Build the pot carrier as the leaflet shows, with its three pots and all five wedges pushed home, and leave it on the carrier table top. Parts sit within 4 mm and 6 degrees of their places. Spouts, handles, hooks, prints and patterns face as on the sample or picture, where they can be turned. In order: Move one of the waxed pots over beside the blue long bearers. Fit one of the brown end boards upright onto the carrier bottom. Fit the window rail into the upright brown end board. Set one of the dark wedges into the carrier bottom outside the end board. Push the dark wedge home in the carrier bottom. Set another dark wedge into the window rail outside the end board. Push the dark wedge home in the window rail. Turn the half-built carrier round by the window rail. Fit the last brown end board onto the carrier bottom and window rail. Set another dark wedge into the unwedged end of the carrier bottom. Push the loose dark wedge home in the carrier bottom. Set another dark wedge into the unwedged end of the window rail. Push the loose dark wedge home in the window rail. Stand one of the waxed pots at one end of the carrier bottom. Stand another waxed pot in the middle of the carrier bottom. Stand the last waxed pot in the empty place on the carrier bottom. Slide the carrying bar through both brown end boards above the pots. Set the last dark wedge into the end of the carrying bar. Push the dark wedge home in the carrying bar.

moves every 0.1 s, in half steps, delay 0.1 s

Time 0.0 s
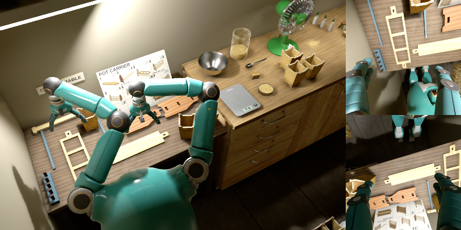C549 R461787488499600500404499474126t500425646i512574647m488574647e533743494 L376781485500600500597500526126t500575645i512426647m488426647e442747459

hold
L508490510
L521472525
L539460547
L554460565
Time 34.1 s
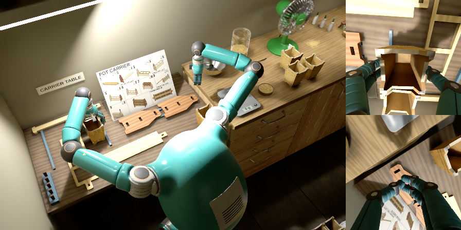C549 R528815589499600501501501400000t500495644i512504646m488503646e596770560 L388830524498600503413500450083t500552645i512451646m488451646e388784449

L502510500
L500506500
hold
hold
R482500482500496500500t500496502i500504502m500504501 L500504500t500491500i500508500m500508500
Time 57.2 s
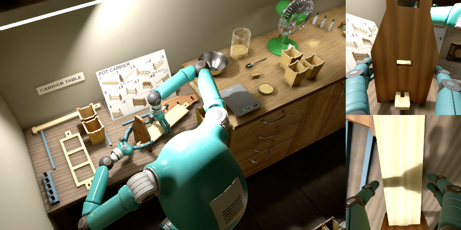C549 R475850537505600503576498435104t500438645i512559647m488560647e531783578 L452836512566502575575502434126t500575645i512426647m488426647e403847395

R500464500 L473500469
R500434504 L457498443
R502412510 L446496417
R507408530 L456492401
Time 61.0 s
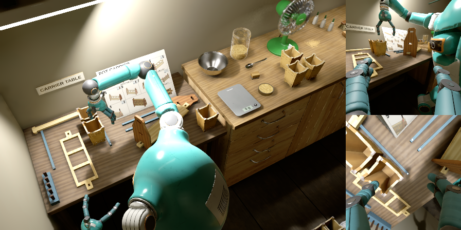C549 R404815523503600505598498479104t500438645i512559647m488560647e460770563 L415836417522502597597502478126t500575645i512426647m488426647e455837307

R494484490502524500500t500487501i500515500m500514500
R482482482504536498500t500489500i500512499m500511500
R471486473504544498500t500493500i500507500m500507500
R461492467504550498500i500502500
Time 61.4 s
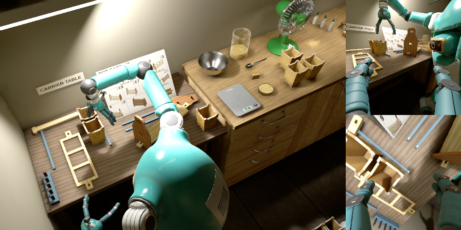C549 R402812521505600505593498463126t500427646i512572647m488572647e457769561 L415836417522502597597502478126t500575645i512426647m488426647e455837307

R453500463506552500500
R445508461506552500500e443494455
R441512461506552502500e445492451
R439518462506552504500
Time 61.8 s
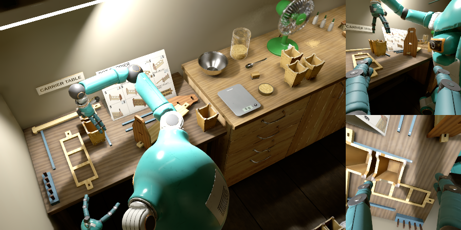C549 R392812513508599506572499431126t500424646i512574647m488574647e445768553 L415836417522502597597502478126t500575645i512426647m488426647e455837307

R439522464506552504500
R439524466504552504500
R439528468504552504500
R439530470504552506500
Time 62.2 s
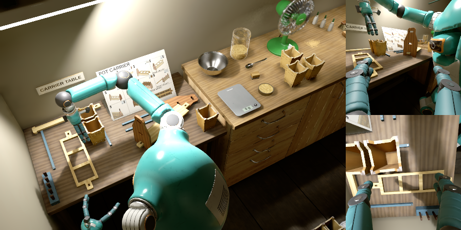C549 R379816506509599507540503408126t500424646i512574647m488574647e434769542 L415836417522502597597502478126t500575645i512426647m488426647e455837307

R441530471502552506500
R447532477502552506500e471508457
R452534481502552508500
R458532485502552508500
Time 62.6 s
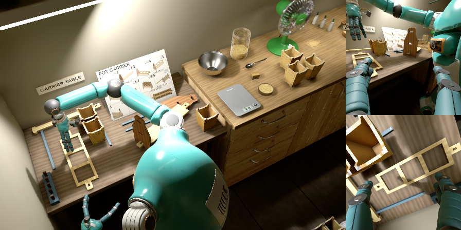C549 R366823500509599505501505400126t500424646i512574647m488574647e425772532 L415836417522502597597502478126t500575645i512426647m488426647e455837307

R464534489502550506500
R470532493500550508500
R478532499500552508500
R488530506500552508500
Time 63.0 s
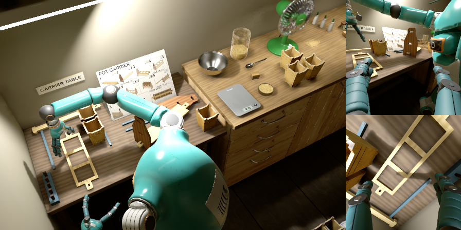C549 R357830497505600504463505407126t500424646i512574647m488574647e421776526 L415836417522502597597502478126t500575645i512426647m488426647e455837307

R498526512498552506500
R510524518498550506500e515500532
R518522520498544504500
R524518519498538504500
